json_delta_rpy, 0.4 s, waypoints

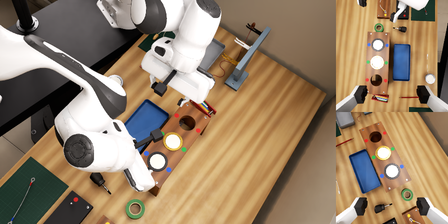R 651 -113 262, 14 53 -84, 97 -25 0, 80. L 575 55 320, 10 -42 -90, -97 -23 0, 80. Camera 865 -366 1221, -24 38 -89, 68 72 12

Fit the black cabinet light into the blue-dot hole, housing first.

{"done": true}
